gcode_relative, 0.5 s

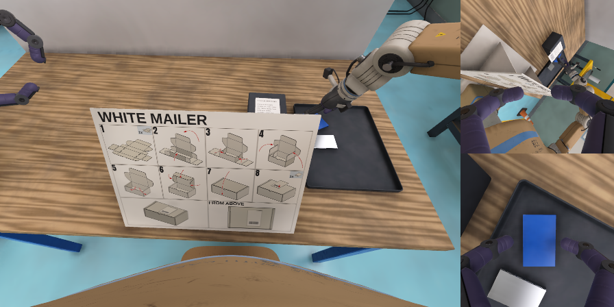R 562 -283 35, 32 14 -94, 39 -92 0, 60, tips 0 -39 137, 0 38 138. L 367 295 330, 27 -67 -69, 62 -43 66, 32, tips 0 25 130, 0 -24 130. Base. Head 0 57. Camera 92 1 536, 54 0 -84, 0 -100 0

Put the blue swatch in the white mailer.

T1 G91 G1 X-0.3 Y-5.0 Z-20.9 A-0.1 B0.1 C2.0 S59.3
T2 G91 G1 X0.3 Y0.1 Z-0.1 A0.0 B0.0 C0.0 S32.4
